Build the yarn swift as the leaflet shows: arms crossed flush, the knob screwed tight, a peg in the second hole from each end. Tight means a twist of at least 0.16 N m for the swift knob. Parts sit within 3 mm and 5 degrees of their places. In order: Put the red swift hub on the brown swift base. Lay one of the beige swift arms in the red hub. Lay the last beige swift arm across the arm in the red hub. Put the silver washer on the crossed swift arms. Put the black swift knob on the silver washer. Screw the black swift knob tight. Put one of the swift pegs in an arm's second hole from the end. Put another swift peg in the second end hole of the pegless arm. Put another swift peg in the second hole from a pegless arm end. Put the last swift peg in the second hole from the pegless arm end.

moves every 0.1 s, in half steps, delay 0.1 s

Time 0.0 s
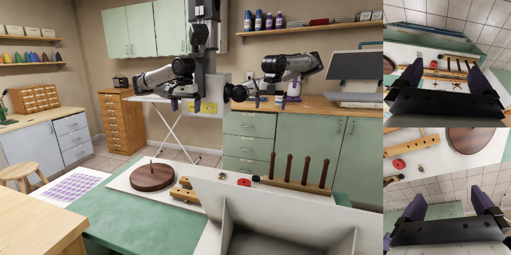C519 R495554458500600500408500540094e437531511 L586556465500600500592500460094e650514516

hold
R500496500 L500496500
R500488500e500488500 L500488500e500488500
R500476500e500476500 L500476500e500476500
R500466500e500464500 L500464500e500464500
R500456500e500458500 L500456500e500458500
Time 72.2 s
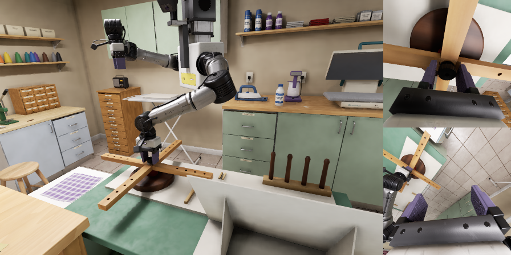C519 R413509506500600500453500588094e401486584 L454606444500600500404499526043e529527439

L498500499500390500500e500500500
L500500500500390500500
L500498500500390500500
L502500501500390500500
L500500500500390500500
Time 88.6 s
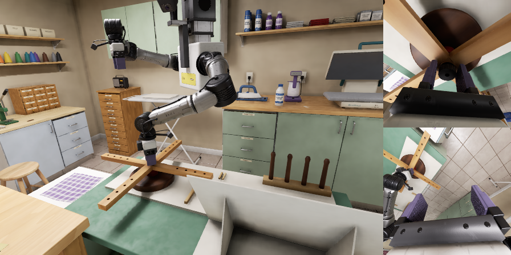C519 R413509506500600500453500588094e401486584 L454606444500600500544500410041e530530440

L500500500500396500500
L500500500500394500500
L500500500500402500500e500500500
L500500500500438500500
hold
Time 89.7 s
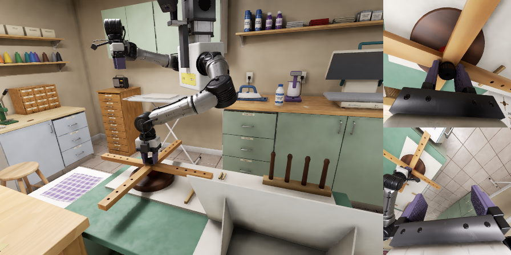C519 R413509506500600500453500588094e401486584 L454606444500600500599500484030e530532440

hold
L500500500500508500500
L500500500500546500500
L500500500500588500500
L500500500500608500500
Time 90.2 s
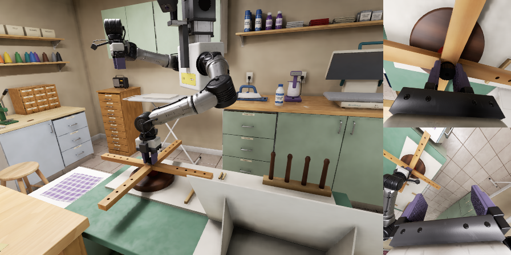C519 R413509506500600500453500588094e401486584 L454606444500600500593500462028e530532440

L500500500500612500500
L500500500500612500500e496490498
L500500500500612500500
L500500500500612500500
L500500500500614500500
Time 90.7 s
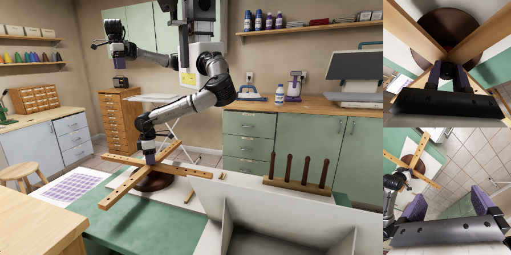C519 R413509506500600500453500588094e401486584 L454606444500600500515500401028e530530440

L500500500500614500500e496490498
L500500500500612500500
L500500500500612500500
L500500500500612500500
L500500500500612500500
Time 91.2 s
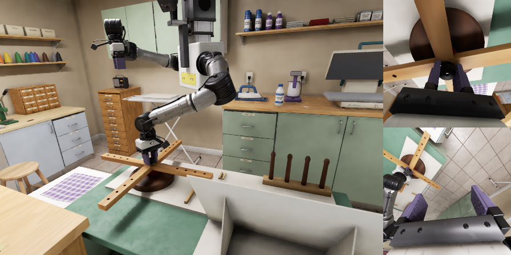C519 R413509506500600500453500588094e401486584 L454606444500600500422500437028e529529440

L500500500500612500500e496490498
L500500500500614500500
L500500500500612500500
L500500500500598500500
L500500500500584500500
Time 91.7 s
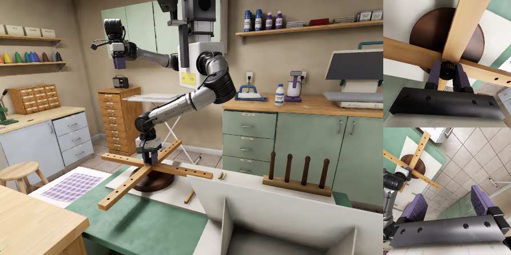C519 R413509506500600500453500588094e401486584 L454606444500600500406500534028e529527439

L500500500500562500500
L500500500500542500500
L500500500500528500500
L500500500498520499500
hold
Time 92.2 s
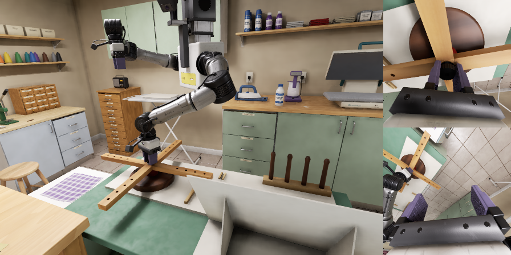C519 R413509506500600500453500588094e401486584 L454606444499600500429499571028e529527439

L500500500500506500500
hold
hold
L500500500500504500520
hold
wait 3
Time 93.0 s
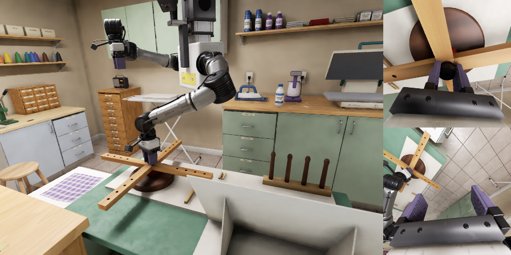C519 R413509506500600500453500588094e401486584 L454606444500600500431500572033e529527439

hold
L500496500
L505476498500498500500e506484497
L515452497500496500500e523474495
L542440494500488500500e553468495
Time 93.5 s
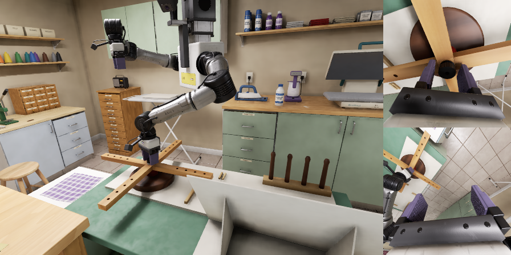C519 R413509506500600500453500588094e401486584 L454604444500600500432500573048e529526439

L571444491500480500496
L591458488501474498500
L598474487501470498494
L604486489500470500500
L607492488500470500500
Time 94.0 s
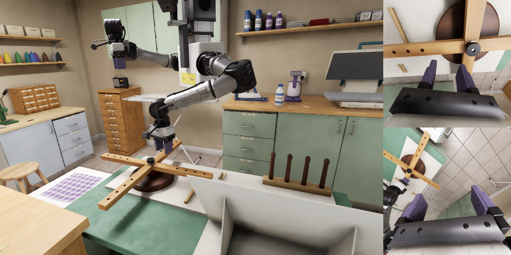C519 R413509506500600500453500588094e401486584 L473592441500600500419500559042e550518440

L605494487500470500500
L605496487501470498500
L605496487501468498500
L605496487500468500496
L605494487500470500500e585472549
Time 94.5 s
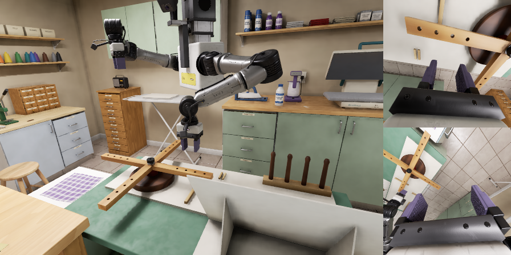C519 R413509506500600500453500588094e401486584 L501590438500600500406500533042e575510448

L605494487500470500500
L602494488500470500500
L605494487501470498500
L606494485501470498500
L605494487500470500500e558478561
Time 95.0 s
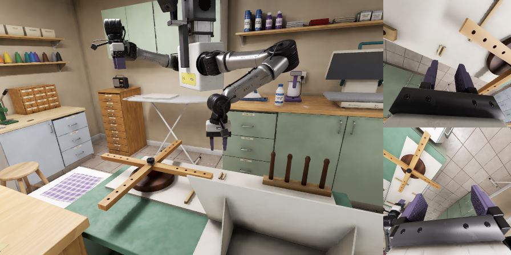C519 R413509506500600500453500588094e401486584 L530588435500600500400500505038e595502462

L605494487500470500500
L605494487500470500500
L605494487500470500500
L605494487500468500500e536488554
L604496489500470500500e530492549
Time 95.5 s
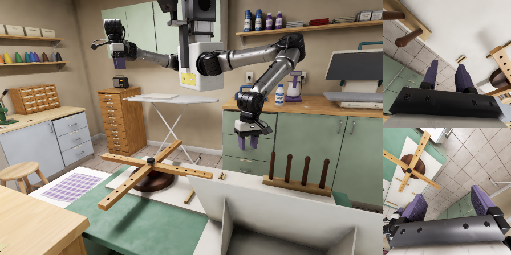C519 R413509506500600500453500588094e401486584 L558587431500600500403500477038e608495478

L595500488500472500500e524494540
L574510490500478500500e514502524
L549516493500486500500e508506511
L524512497e503504504
L507504499499498497500e500502500
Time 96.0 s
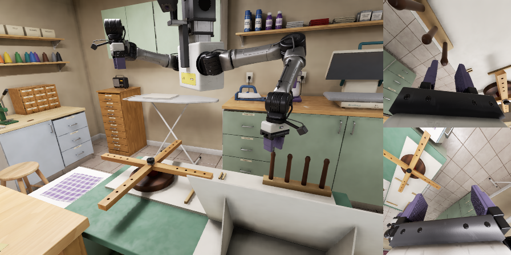C519 R413509506500600500453500588094e401486584 L580588429499600500410499456038e613495487

L500500500
hold
L500504500500500500496
L498520504
L494540506
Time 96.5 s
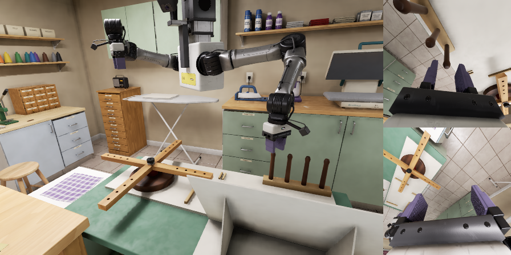C519 R413509506500600500453500588094e401486584 L581589429500600500411500455038e614495487

L495554504
L497556501500500500493
L500548500
L500534500
L502518501
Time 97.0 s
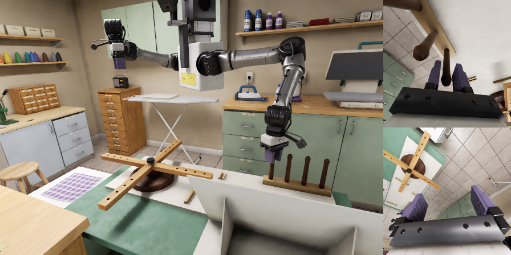C519 R413509506500600500453500588094e401486584 L580602430500600500411500455028e611500481

hold
hold
hold
L500500500500500500472
hold
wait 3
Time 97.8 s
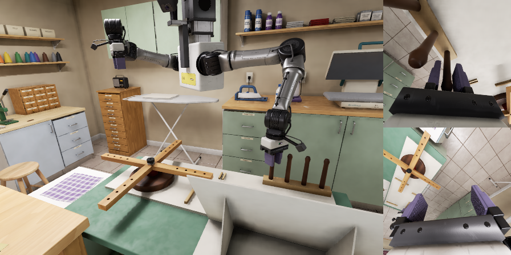C519 R413509506500600500453500588094e401486584 L581604430500600500411500455028e610501480

hold
hold
hold
L500486500e506498510
L500464500e512490520
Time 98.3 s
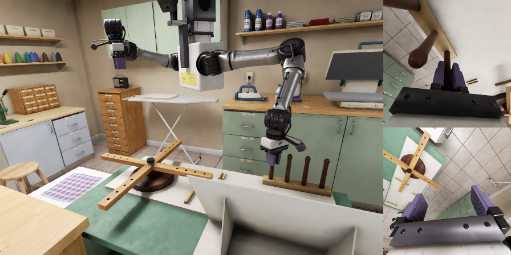C519 R413509506500600500453500588094e401486584 L581604430500600500411500455015e610501480

L495438502e516478529
L486418501
L467414507
L439422512
L413442517
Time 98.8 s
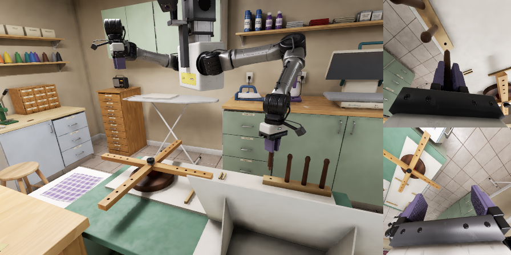C519 R413509506500600500453500588094e401486584 L577587430500600500411500455015e613494487

L400466520e483496473
L393484521e478508461
L390494522e469516449
L388498521e462520440
L390500522e455524437
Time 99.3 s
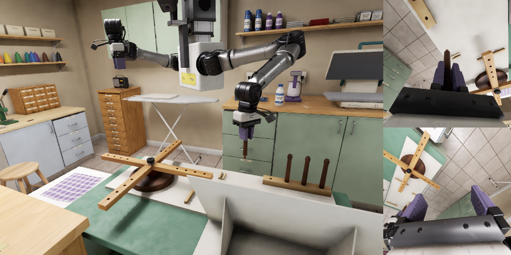C519 R413509506500600500453500588094e401486584 L551578435500600500411500455015e608493479

L390500522e450526436
L390502522e442532434
L390502522
L390500522
L390500522
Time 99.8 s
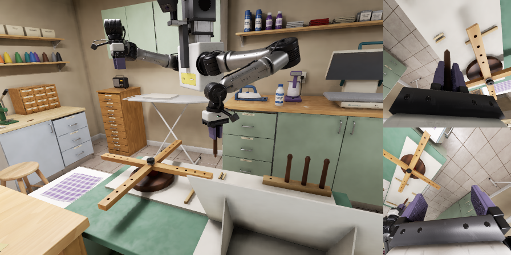C519 R413509506500600500453500588094e401486584 L521578441500600500411500455015e594501461

L390500522
L393502521
L391502520
L390500522
L390500522
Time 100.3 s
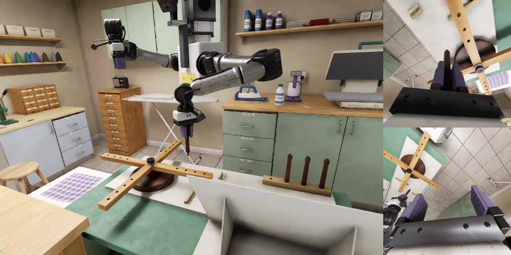C519 R413509506500600500453500588094e401486584 L492578447500600500411500455015e571511446

L390500522
L392500523e389524478
L390500522e388516484
L391500520e390518492
L393502521
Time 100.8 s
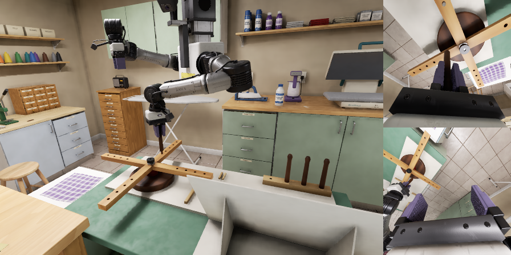C519 R413509506500600500453500588094e401486584 L462579452500600500411500455015e542518439

L392502523
L392500523
L390500522
L391500520499500502500
L390500522
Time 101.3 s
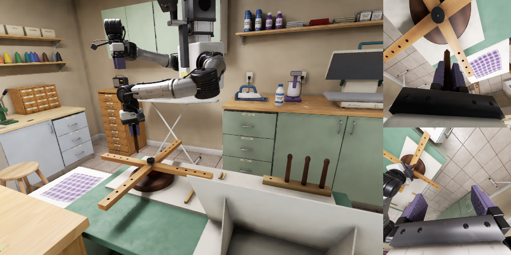C519 R413509506500600500453500588094e401486584 L433579458500600501411501455015e512524441

L395502520e400502537
L403508520e407500540
L426514514
L459522507
L486522501
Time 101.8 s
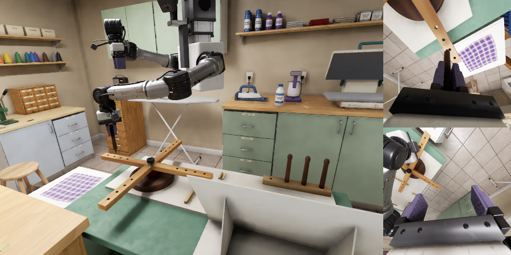C519 R413509506500600500453500588094e401486584 L407580463500600500411500455015e487525450

L498512499
hold
hold
hold
hold
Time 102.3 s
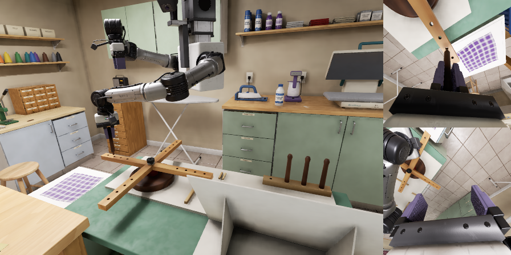C519 R413509506500600500453500588094e401486584 L405583463500600500411500455015e485527452

L503502499
L503506499
L501510498
L500510500
L500510500
L500510500
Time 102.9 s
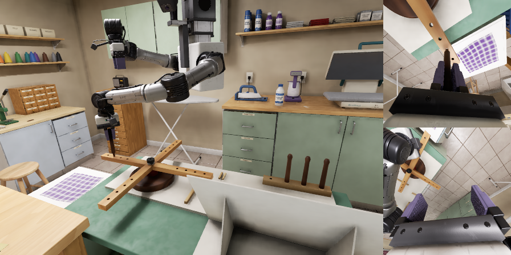C519 R413509506500600500453500588094e401486584 L405585463500600500411500455015e486528452

L500510500
L500510500
L500510500
L500510500
L500510500
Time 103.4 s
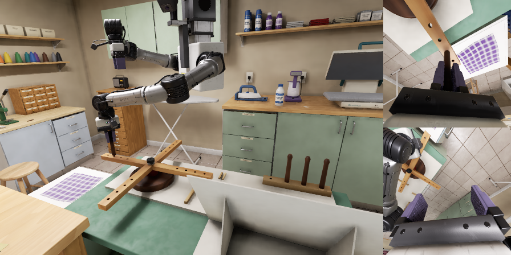C519 R413509506500600500453500588094e401486584 L405588463500600500411500455015e486529452

L500510500
L500510500
L500508500
hold
hold
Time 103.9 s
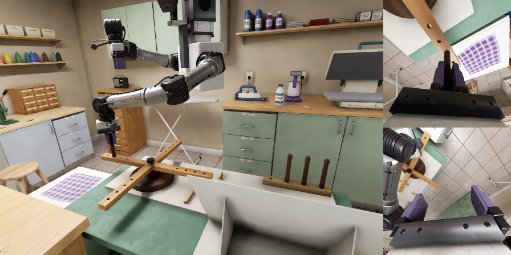C519 R413509506500600500453500588094e401486584 L405590463500600500411500455015e485530453

hold
L500500500500500500521
hold
hold
hold
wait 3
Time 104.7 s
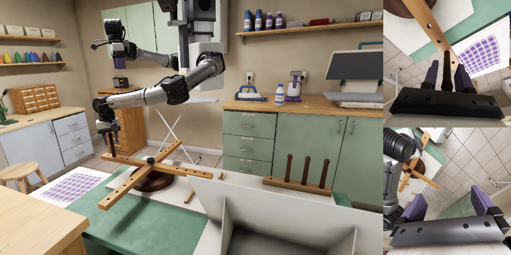C519 R413509506500600500453500588094e401486584 L405590463500600500411500455036e485530453

hold
L500486500
L500460500
L501430498
L505406498
L515398497e517450482
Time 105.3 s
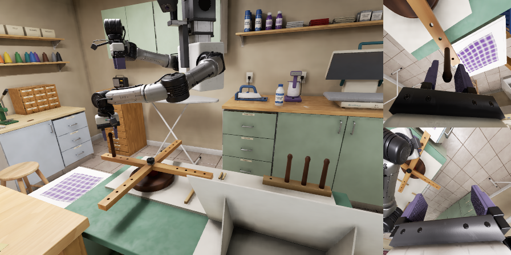C519 R413509506500600500453500588094e401486584 L405582463500600500411500455036e486527451

L532400492e529450477
L555416487501498498500e550460471
L579440484e572468464
L596466479500498500500e591484463
L604490477500496500500e602498467
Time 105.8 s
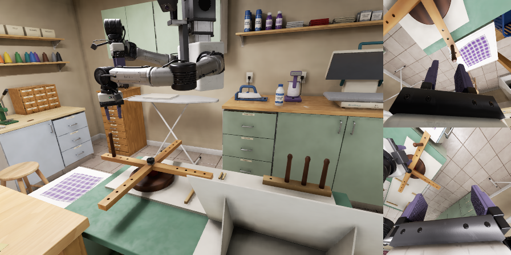C519 R413509506500600500453500588094e401486584 L417559461500600500411500454036e497515444

L606506476e601498473
L606516476501498498500
L608520477501498498500
L606520478501496498500
L606522478
